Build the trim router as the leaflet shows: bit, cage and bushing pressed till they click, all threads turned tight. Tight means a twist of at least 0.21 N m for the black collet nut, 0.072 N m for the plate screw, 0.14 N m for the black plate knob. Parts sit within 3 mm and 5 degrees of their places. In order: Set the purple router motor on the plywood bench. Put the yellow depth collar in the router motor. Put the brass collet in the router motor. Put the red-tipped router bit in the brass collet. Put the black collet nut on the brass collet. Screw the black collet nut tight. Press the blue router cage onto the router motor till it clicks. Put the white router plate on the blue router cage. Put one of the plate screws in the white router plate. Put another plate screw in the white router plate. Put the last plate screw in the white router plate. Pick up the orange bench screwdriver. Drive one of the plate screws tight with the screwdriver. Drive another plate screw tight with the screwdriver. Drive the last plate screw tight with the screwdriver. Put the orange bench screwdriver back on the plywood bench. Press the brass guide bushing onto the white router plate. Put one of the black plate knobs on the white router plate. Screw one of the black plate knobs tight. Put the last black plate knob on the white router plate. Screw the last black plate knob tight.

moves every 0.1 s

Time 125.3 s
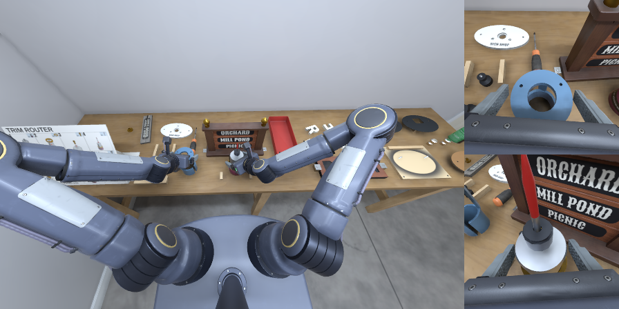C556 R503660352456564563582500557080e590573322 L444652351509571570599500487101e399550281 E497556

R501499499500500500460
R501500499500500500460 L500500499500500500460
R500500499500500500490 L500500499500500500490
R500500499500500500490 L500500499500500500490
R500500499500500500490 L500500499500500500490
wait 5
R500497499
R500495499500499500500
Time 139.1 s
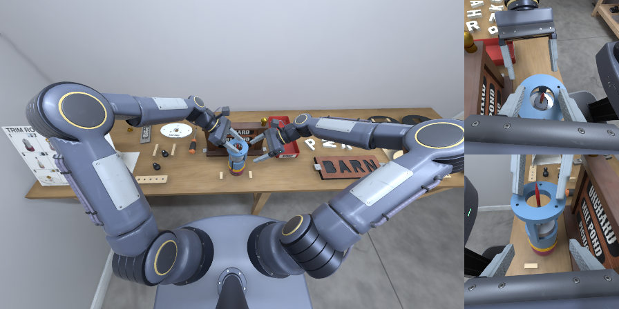C556 R523642350423564493492500600091e606564298 L507630348570569484478500402056e431546302 E497556

hold
hold
hold
hold
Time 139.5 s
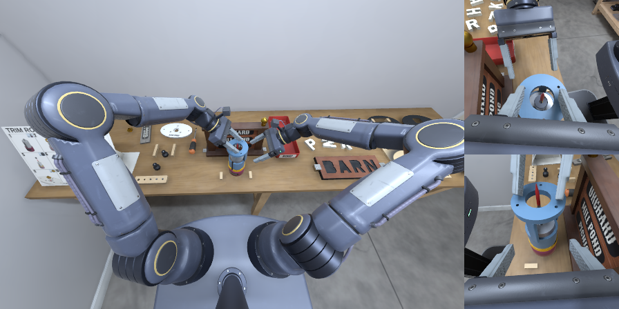C556 R523642349423564493492500600091e606564298 L507630348569570484478500402056e431546302 E497556

L499498498
L499494498
hold
hold
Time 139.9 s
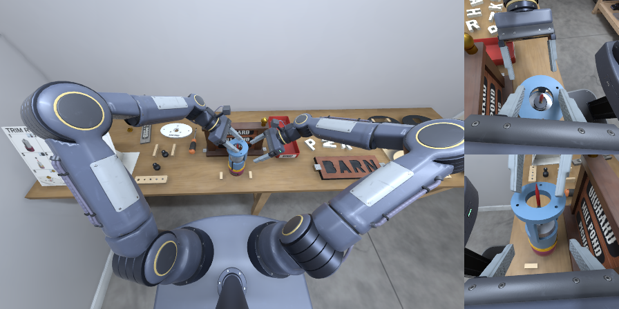C556 R523642349423564493492500600091e606564298 L507629348569571484478500403056e431545301 E497556

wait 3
L495494500
L489489501
L484484502
L483483502
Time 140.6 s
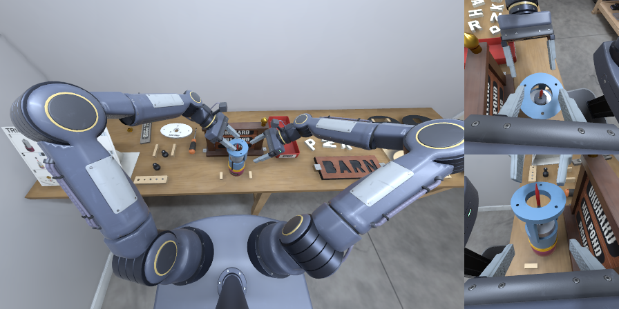C556 R523642349423564493492500600091e606564298 L504625349569571484478500403056e429544298 E497556

L485484503
L488488502
L493493500
hold
